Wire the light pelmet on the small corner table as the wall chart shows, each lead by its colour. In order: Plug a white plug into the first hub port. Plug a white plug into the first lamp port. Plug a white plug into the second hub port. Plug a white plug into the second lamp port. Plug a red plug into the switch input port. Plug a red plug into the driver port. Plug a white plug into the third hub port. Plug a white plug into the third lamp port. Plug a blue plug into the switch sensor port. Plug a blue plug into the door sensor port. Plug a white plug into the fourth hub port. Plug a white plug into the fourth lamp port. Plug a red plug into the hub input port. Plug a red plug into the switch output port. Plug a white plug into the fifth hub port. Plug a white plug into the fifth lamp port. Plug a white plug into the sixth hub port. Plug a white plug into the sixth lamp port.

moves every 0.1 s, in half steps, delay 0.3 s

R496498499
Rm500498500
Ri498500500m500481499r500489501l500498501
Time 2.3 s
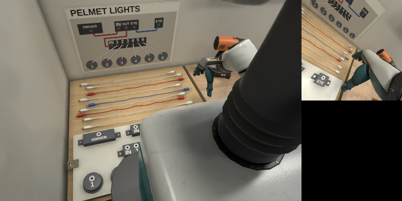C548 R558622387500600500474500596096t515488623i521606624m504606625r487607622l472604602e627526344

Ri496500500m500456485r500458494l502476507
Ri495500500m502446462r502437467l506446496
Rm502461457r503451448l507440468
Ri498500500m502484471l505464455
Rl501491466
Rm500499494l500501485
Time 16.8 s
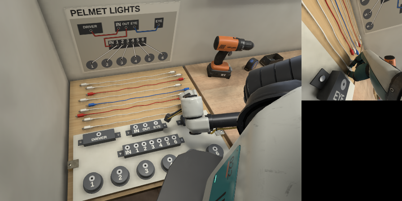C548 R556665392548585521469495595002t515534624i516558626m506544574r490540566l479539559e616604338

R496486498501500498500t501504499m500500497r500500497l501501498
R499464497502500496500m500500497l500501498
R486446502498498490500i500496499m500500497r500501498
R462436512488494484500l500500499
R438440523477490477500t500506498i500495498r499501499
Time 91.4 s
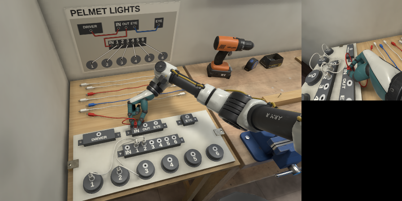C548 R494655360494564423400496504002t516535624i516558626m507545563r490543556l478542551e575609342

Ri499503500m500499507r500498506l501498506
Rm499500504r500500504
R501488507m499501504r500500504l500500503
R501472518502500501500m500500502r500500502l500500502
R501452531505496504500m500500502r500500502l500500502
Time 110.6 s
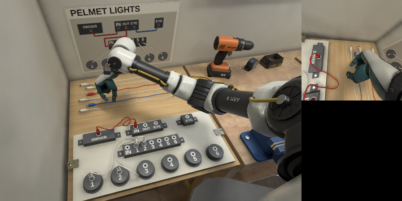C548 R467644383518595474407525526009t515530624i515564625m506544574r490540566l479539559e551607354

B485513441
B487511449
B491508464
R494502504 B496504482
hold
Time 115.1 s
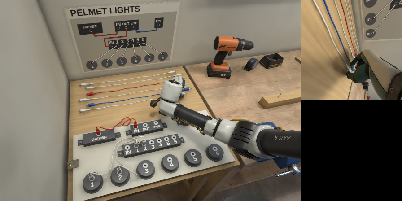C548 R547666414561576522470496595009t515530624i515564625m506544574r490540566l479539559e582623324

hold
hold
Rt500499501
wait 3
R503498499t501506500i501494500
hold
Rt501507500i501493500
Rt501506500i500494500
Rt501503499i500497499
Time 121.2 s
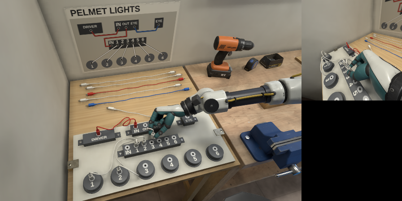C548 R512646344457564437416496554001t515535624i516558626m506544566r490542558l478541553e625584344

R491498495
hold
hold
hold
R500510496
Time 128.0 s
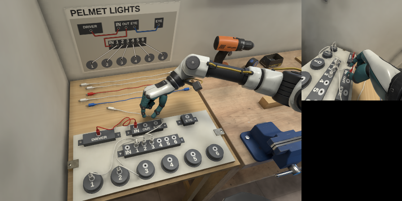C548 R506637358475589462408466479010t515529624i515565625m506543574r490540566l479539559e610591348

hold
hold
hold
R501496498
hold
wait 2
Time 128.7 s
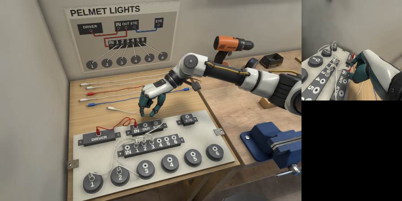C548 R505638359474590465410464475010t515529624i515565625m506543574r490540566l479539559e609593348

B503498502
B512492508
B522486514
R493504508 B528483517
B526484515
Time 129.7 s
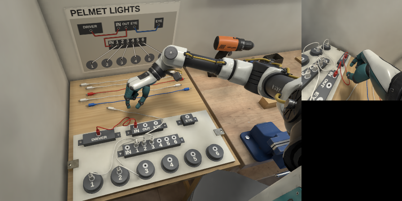C548 R491639370476590463411464471010t515529624i515565625m506543574r490540566l479539559e596593361

hold
hold
hold
hold
hold
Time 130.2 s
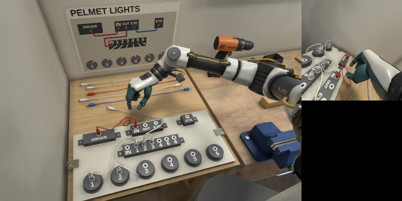C548 R493637367476590464411464470010t515529624i515565625m506543574r490540566l479539559e596593361

hold
R496498500505496504500
R488502508510490507500
R481506513517484512500
R475508517522480514500
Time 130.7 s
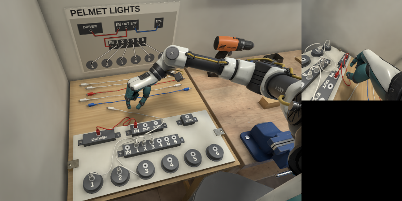C548 R493637367476590464412464470010t515529624i515565625m506543574r490540566l479539559e596593361

R471508520526478516500
R469508519528478517500
R471510520528478517500
R471512520527478519500
R470512522526478516500
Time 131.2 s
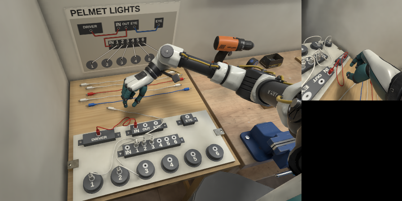C548 R487640372470592475422461451010t515529624i515565625m506543574r490540566l479539559e586602358

R470512522526478516500
R471512520526478516500
R472512518526478516500
R472512518528478517500
R474512519526478516500
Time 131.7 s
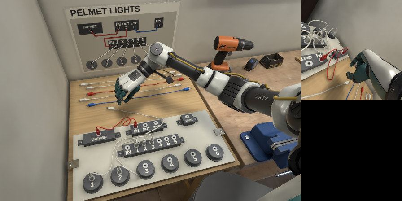C548 R480643378461591488437464431010t515529624i515565625m506543574r490540566l479539559e575606356

R475514517526478516500
R478516514527476514500
R482516512527476514500
R484518511527476514500
R490518507525478513500
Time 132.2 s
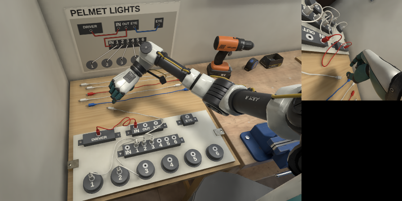C548 R473647384450586498457473414010t515529624i515565625m506543574r490540566l479539559e563607354

R495518502523480512500
R498514499517482510500
R499510497514486508500
R501504498508492506500
R502504496505496502500
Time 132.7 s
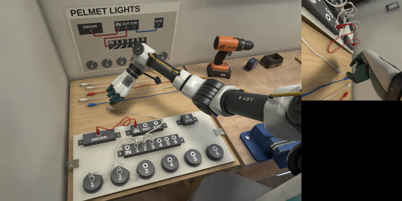C548 R469652387439579505478489403010t515529624i515565625m506543574r490540566l479539559e555607352

R501500498502498501500
hold
hold
hold
hold
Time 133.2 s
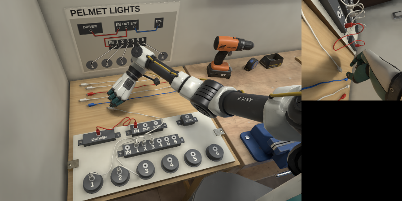C548 R468655387436576506485495401010t515529624i515565625m506543574r490540566l479539559e554607351

hold
R504494495
hold
hold
R501496498
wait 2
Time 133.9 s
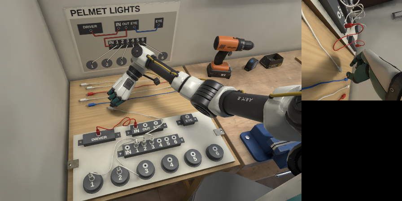C548 R469654387435576506485495401010t515529624i515565625m506543574r490540566l479539559e554607351

R496514498
R491530500
R489542500
R494542499
R499534497
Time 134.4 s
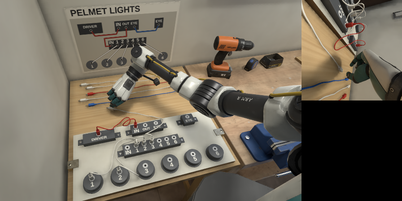C548 R468656387435576506485495401010t515529624i515565625m506543574r490540566l479539559e553607351

R502522496
hold
R502500495
hold
hold
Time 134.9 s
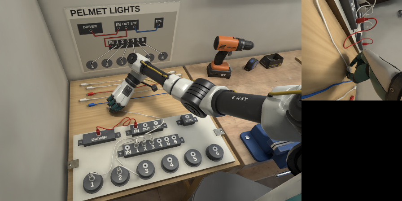C548 R467665388435576506485495401010t515529624i515565625m506543574r490540566l479539559e546605350

hold
R499498497t500504500i500496500
hold
R499498497t500504500i500496500
Rt501504500i501496500
Rt501504500i500496500
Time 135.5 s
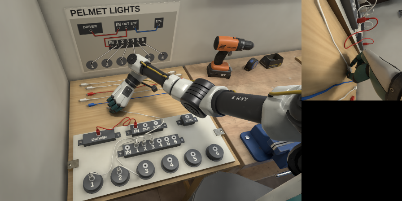C548 R466666388435576506485495401007t514531624i515563625m506543574r490540566l479539559e545605350

Rt501504500i500495500
Rt501501500i500499500
Rt502505498i501495498m500500499r500500499
Rt502509497i502491497m501500497r500500497l500500497
R502484496497502501500t502506498i501495498l501500497
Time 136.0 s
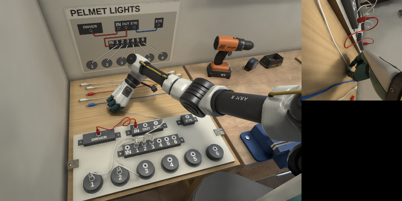C548 R466666388435576506485495401002t514534625i516558626m506543574r490540566l479539559e545605350

R502464496495504502500t501504499i500497499m500500497r500500497
R503442497488510503500m500500497r500500497l500500498
R505428498478518505500m500500497
R507430494471522507500t501505499i501495499m500500497r500501498l500501498
R506440481466522507500t501506498i501494498m500500497
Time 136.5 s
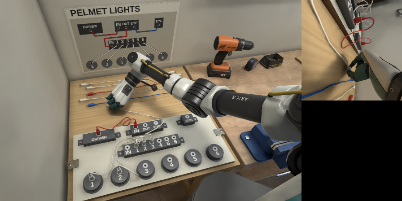C548 R466661387435576505482491402001t515535624i516558625m506544570r490540562l479539556e549606351

R507456464466522507500t501507498i501493498m500500497r500501498l500501498
R509466447464520506500t501508497i501492497m500500497r500501498l500501498
R509472436462520503500t501510497i501492497r500501498l500501498
R508472429461518500500t501511497i502490496m500501498r500501498l500501498
R505468425461516498500m500501498
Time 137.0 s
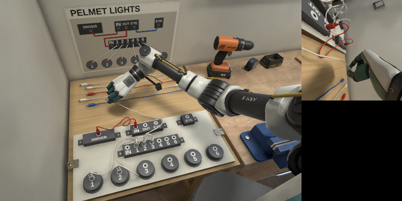C548 R467648383432573498467467412001t515535624i516557625m507544566r490541559l479541553e560607353

R502464426463516499500r499501498
R499460429461516498500t501507498i500494498
R494458430462514496500t501504499i500497499m500500501r500501500l500500501
R491454428460512495500r500500502l501499502
R487452426461512494500m500499502
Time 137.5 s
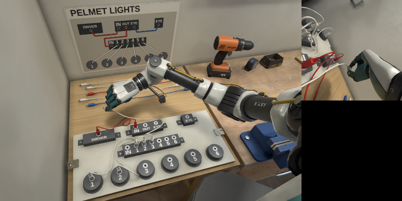C548 R468641366431571485454442433001t514535624i517557625m507545563r490542556l478542551e577611351

R483452426461512494500m500499502r500499502
R481452426462510492500l500500501
R480454427462510492500
R482458428460510491500
R484460429460512491500
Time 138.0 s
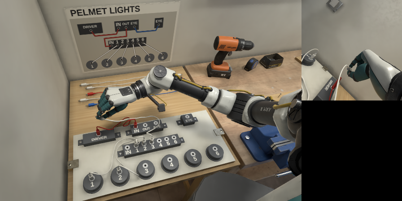C548 R466630348433567469445426461001t514535624i516558625m507544565r490542559l479541553e584614347

R485462432463512490500
R487464431463514490500
R492470431463514490500
R498476436463516490500
R505480445466518489500
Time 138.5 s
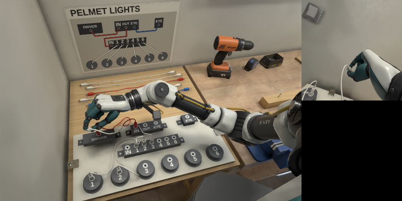C548 R461620330434560454436423491001t514535624i516558625m507544566r490542559l478541554e583623335

R514490458466520489500
R525500478468522488500
R537514497471524487500
R551528508471526487500
R567540508473528488500t502506499i501495499m500500501
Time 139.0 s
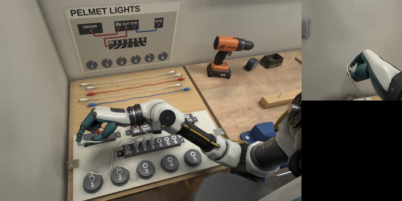C548 R463616317432551447431432525001t514535624i516558625m507544566r490542559l478541554e582633311

R582548504474530490500t502507498i501493498m500501500
R590550499476528489500t502508498i501492498m500501499r500501498l500500499
R599552499477528488500t501510497i501490497m500501498l500501498
R602550502480524487500t502511497i502489497m500500498r500501498
R604548507481518483500i502489496m500500498
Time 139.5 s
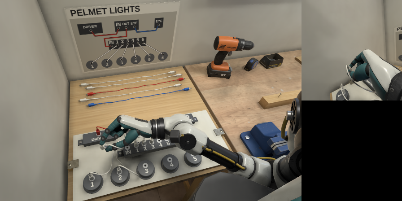C548 R481626319424545454435451558001t514535624i516558625m507545566r490542559l478541553e605629294

R591544508482510477500t502512497i502488496
R568542504483502470500r500500499l500500499
R538540499484498467500
R512536499487498466500
R496530498491498467500i501489496
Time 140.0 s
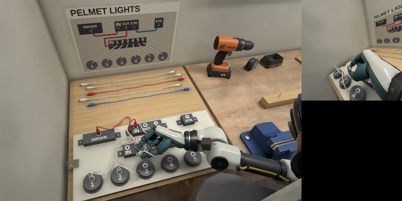C548 R505638320426551456437472573001t514535625i517557626m507545563r490543556l478542551e629614294

R492520499494498473500t502510497i501490497
R494514499497500481500t502509497i501491497
R496508500499500488500t502506498i501494498m500500501r500500501l501500501
Rm500500502r500500502l501499502
Rt501507498m500499503r500499502
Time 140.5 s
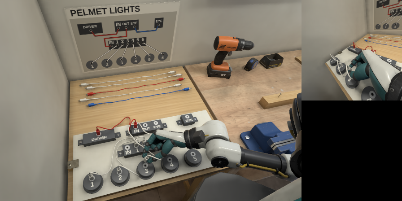C548 R507645320440562450432493573001t514535625i516557626m507545563r490543556l478542551e628615297

R496498498501500498500r500499502l500499502
hold
hold
hold
R495510498
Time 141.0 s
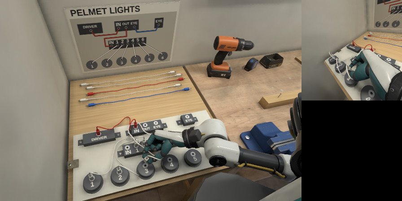C548 R507646320442565450432496573001t514535624i516557626m507544566r490542559l478541553e626617297

R493522497498500499500
R493528497
R495524498
R496516498
R496510498
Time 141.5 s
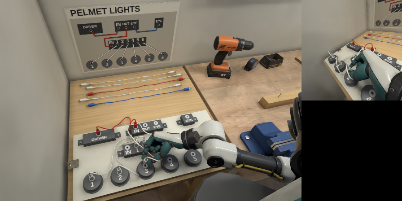C548 R506649320443564450432497573001t514535624i516557626m507544566r490542559l478541554e624618295

hold
hold
R498500499
hold
hold
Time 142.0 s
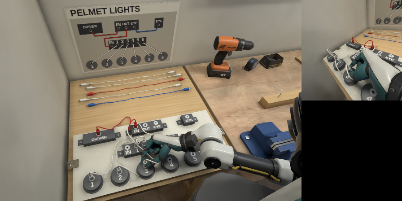C548 R506652320442564450432497573001t514535624i516557626m507544566r490542559l478541554e624619294

hold
Rt502511497i502490497l501500500
Rt502516495i502485494
R497502497i502484494m500501498r499501498l500501498
R497504497i502485495
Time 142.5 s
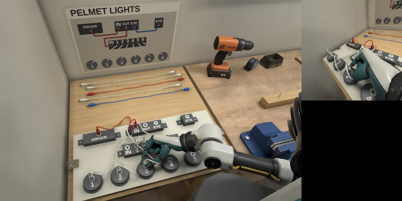C548 R506652320442564450432497573001t514535624i516557626m507544566r490542559l478541554e624618294

R497506497m500501498r500501498
R496508498t502518494i503483493
Rt503521492i504480491m500500499r500501499l500500499
Rt503524491i504477490
Rt503527489i505475488
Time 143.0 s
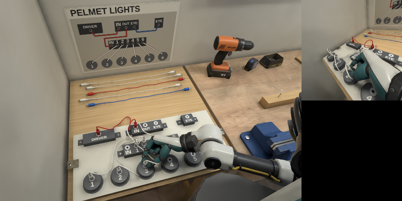C548 R506653320442564450432497573000t515535624i516557626m507545564r490543557l478542552e624619293

Rt503529487i505473486
Rt504531486i505471485
R498506499
R498510499
R500514500
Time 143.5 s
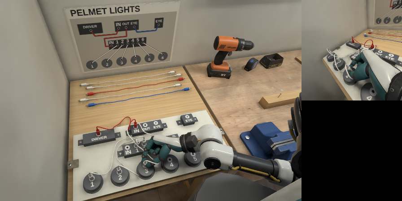C548 R506653320442564450432497573000t515536624i516556625m507545563r490543556l478542551e624619293

R499516497
R500518496
R500520496
hold
R500518496
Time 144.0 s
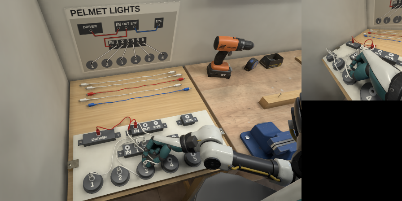C548 R506654320442564450432496573000t516536624i516556625m507545563r490543556l478542551e624619293

hold
hold
R497506497t502527488i505474487r500499500l500500501
R496502498t500514494i502487494m500499504r500499502l501498502
R497500497t499499499i500502499m500497506r500499505l501499504
R497500497t499494500i499507500m499499506r500498506l501499505
